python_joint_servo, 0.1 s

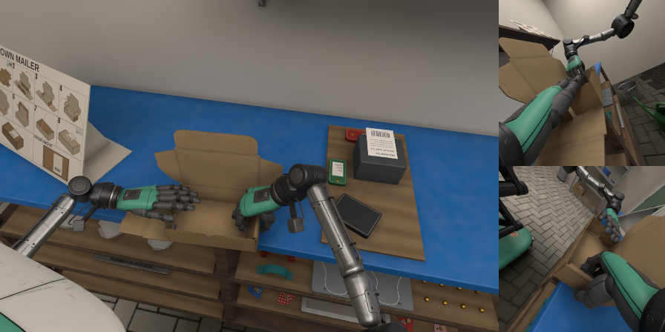R joints 59 38 -42 87 88 -86 -61, 529 -143 820, 1 0 -100, -7 100 0, 25, tips 15 29 123, 21 69 125, 4 69 125, -13 68 122, -28 68 109. L joints 33 30 -22 89 101 -69 -64, 510 72 804, -1 -57 -82, -22 80 -56, 30, tips 56 -104 75, 27 -144 96, 4 -153 102, -17 -145 97, -40 -121 87. Torso joints 190. Base. Camera 117 -210 1513, 65 13 -74, 19 -98 0
right.servo_j([1.021, 0.668, -0.735, 1.511, 1.541, -1.495, -1.068])
right.gripper.move(0.025)
right.move_thumb(0.015, 0.029, 0.123)
right.move_index(0.021, 0.069, 0.125)
right.move_middle(0.004, 0.069, 0.125)
right.move_ring(-0.013, 0.068, 0.122)
right.move_little(-0.028, 0.068, 0.109)
left.servo_j([0.576, 0.522, -0.377, 1.559, 1.758, -1.207, -1.109])
left.gripper.move(0.030)
left.move_thumb(0.056, -0.104, 0.075)
left.move_index(0.027, -0.144, 0.096)
left.move_middle(0.004, -0.153, 0.102)
left.move_ring(-0.017, -0.145, 0.097)
left.move_little(-0.040, -0.121, 0.087)
torso.move(0.190)
base.move(0.000, 0.000, 0.000)

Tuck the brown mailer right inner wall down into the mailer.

right.servo_j([1.024, 0.670, -0.734, 1.503, 1.549, -1.507, -1.089])
right.gripper.move(0.009)
right.move_thumb(0.016, 0.041, 0.120)
right.move_index(0.021, 0.060, 0.123)
right.move_middle(0.004, 0.065, 0.124)
right.move_ring(-0.013, 0.066, 0.121)
right.move_little(-0.028, 0.066, 0.109)
left.servo_j([0.577, 0.522, -0.378, 1.556, 1.758, -1.207, -1.108])
left.move_index(0.027, -0.143, 0.097)
left.move_ring(-0.018, -0.144, 0.097)
left.move_little(-0.039, -0.123, 0.085)
